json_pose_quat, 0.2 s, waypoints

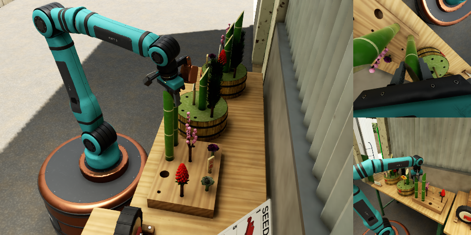R 452 -165 279, 13 11 -99, -67 75 0, 35. Camera 525 -1152 971, -5 79 -62, 100 6 0
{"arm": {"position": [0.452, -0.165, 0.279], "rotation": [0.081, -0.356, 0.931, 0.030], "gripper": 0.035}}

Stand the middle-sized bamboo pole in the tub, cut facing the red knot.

{"arm": {"position": [0.451, -0.164, 0.318], "rotation": [0.081, -0.345, 0.935, 0.030], "gripper": 0.028}}
